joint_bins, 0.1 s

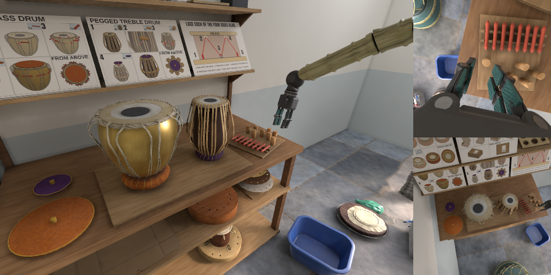R joints 123 51 21 77 -40 -55 -85, 797 -576 143, 4 21 -98, 98 -17 0, 38. Torso joints 673. Base. Camera 347 424 581, 63 -62 -46, -70 -72 1

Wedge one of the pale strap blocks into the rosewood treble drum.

121 128 132 124 128 129 126 85 128 128 128 128
